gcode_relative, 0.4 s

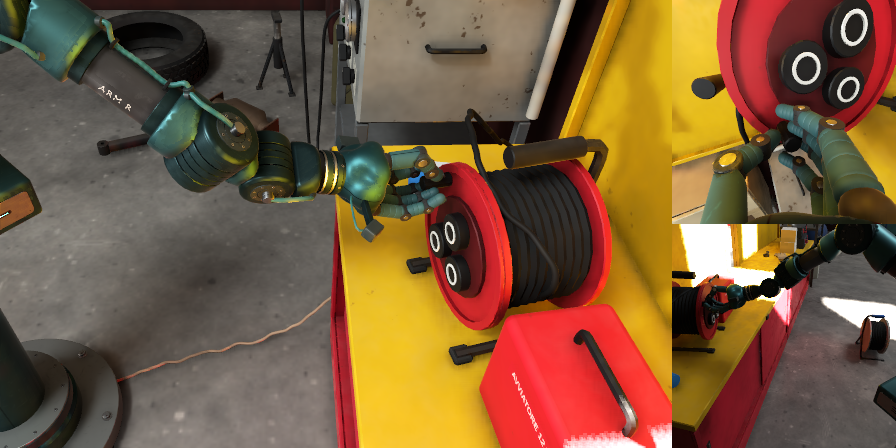R 724 544 929, 53 80 -28, -28 -14 -95, 12, tips 0 -13 143, 35 -1 144, 12 12 148, -12 21 149, -35 -1 144. Camera 1046 -59 1501, -45 55 -71, 75 66 3

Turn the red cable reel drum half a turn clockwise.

G91 G1 X-14.2 Y-21.8 Z0.6 A-0.1 B-0.1 C0.2 S22.6
M100 (thumb) 0.0 -7.7 0.6
M100 (index) 0.0 9.7 1.0
M100 (middle) 0.0 8.1 -0.9
M100 (ring) 0.0 6.2 -1.0
M100 (little) 0.0 9.7 1.0
